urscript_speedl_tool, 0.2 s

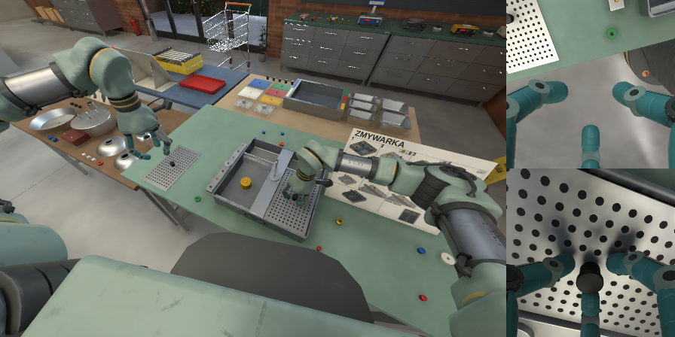R 168 592 333, -2 100 1, -61 0 -80, 33, tips 0 -24 146, 21 12 147, -21 12 147. L -300 372 375, 0 100 0, 98 0 -20, 46, tips 0 31 147, 27 -16 147, -27 -15 147. Base. Camera 661, 0 78 63, 100 0 0

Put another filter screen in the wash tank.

speedl(in_tool([0.007, 0.000, -0.075, 0.00, 0.00, 0.00]), a=5) # right
rq_move(196) # right
set_thumb([0.000, 0.000, 0.000]) # right
set_index([0.000, 0.000, 0.000]) # right
set_middle([0.000, 0.000, 0.000]) # right
speedl(in_tool([0.036, -0.032, 0.050, 0.00, 0.00, 0.00]), a=5) # left
rq_move(174) # left
set_thumb([0.000, 0.000, 0.000]) # left
set_index([0.000, 0.000, 0.000]) # left
set_middle([0.000, 0.000, 0.000]) # left
set_base([0.000, 0.000, 0.00])
